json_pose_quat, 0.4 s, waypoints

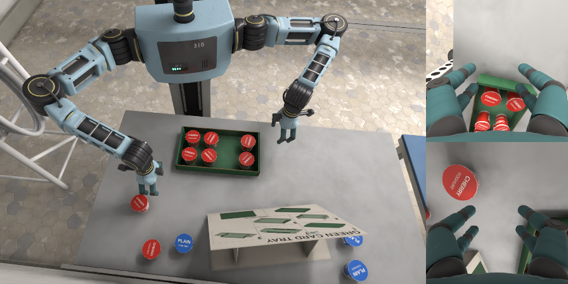R 460 -187 954, 0 1 -100, -97 25 0, 63, tips 19 -40 131, 19 39 131, -19 40 131, -19 -40 131. L 340 323 976, -1 -1 -100, 100 0 -1, 63, tips 19 40 131, 19 -40 131, -19 -40 131, -19 39 131. Base. Camera 799 -27 1799, -48 8 -87, 16 99 1
{"right": {"position": [0.460, -0.187, 0.954], "rotation": [0.001, -0.612, 0.791, 0.003], "gripper": 0.063, "thumb": [0.019, -0.040, 0.131], "index": [0.019, 0.039, 0.131], "middle": [-0.019, 0.040, 0.131], "ring": [-0.019, -0.040, 0.131]}, "left": {"position": [0.340, 0.323, 0.976], "rotation": [0.000, 0.707, 0.707, -0.005], "gripper": 0.063, "thumb": [0.019, 0.040, 0.131], "index": [0.019, -0.040, 0.131], "middle": [-0.019, -0.040, 0.131], "ring": [-0.019, 0.039, 0.131]}, "base": [0.000, 0.000, 0.000]}

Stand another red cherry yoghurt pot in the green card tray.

{"right": {"position": [0.512, -0.257, 0.952], "rotation": [0.000, -0.610, 0.793, -0.003], "gripper": 0.064, "index": [0.019, 0.040, 0.131]}, "left": {"position": [0.340, 0.330, 0.977], "rotation": [-0.001, 0.707, 0.707, -0.004], "gripper": 0.064, "ring": [-0.019, 0.040, 0.131]}}
